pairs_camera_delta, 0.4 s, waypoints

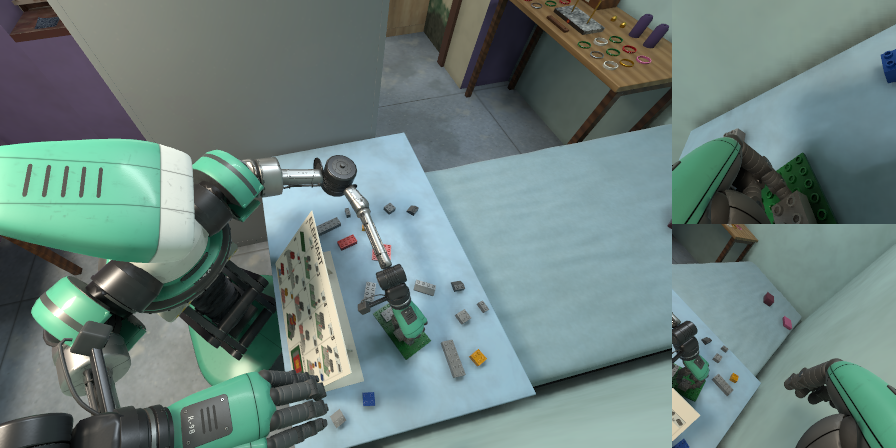R -81 223 381, 22 54 81, 90 -43 4, 96, tips 15 -12 123, 21 106 124, 4 106 125, -13 107 122, -28 104 102. L 194 321 914, 3 55 84, -56 -68 47, 16, tips 16 -23 124, 16 -63 125, 7 -45 62, -10 -43 56, -22 -42 50. Base. Camera 1697, -3 -53 -85

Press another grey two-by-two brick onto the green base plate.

R: position x=+2 y=+1 z=+0 rotation rx=+0.0 ry=-0.1 rz=+0.0 | L: position x=+0 y=+1 z=+2 rotation rx=-0.1 ry=+0.0 rz=+0.0 grip=-13 thumb thumb_x=+0 thumb_y=+1 thumb_z=+0 index index_x=+0 index_y=+0 index_z=+0 middle middle_x=+0 middle_y=+0 middle_z=+0 ring ring_x=+0 ring_y=+0 ring_z=+0 little little_x=+0 little_y=+0 little_z=+0 | base forward=+0 left=+0 turn_left=+0.0
